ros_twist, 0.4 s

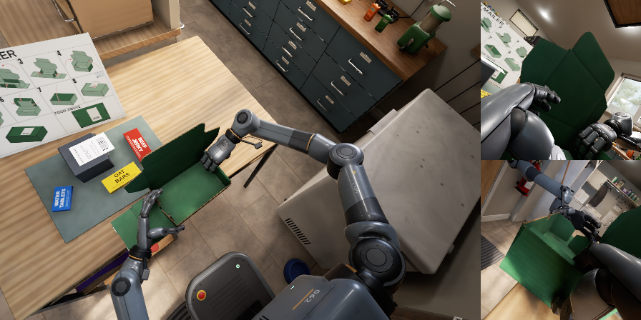R 552 -153 826, -5 28 -96, -17 95 28, 4, tips 16 38 121, 25 59 123, 6 58 122, -14 59 119. L 482 60 885, 7 -99 -9, -94 -4 -33, 96, tips 17 22 117, 30 -114 119, 6 -115 120, -19 -115 116. Base. Camera 310 90 1645, 23 -38 -89, -57 -80 20

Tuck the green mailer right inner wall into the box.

right_twist: {linear: {x: 0.000, y: 0.003, z: -0.004}, angular: {x: -0.45, y: -0.08, z: 0.01}}
right_gripper: {position: 0.000}
right_thumb: {thumb_x: 0.001, thumb_y: 0.003, thumb_z: 0.000}
right_index: {index_x: -0.001, index_y: -0.005, index_z: 0.000}
right_middle: {middle_x: 0.000, middle_y: -0.005, middle_z: 0.001}
right_ring: {ring_x: 0.001, ring_y: -0.003, ring_z: -0.002}
left_twist: {linear: {x: 0.000, y: 0.000, z: 0.000}, angular: {x: 0.00, y: 0.00, z: 0.00}}
left_gripper: {position: 0.096}
left_thumb: {thumb_x: 0.000, thumb_y: 0.000, thumb_z: 0.000}
left_index: {index_x: 0.000, index_y: 0.000, index_z: 0.000}
left_middle: {middle_x: 0.000, middle_y: 0.000, middle_z: 0.000}
left_ring: {ring_x: 0.000, ring_y: 0.000, ring_z: 0.000}
cmd_vel: {linear: {x: 0.000, y: 0.000}, angular: {z: -0.002}}
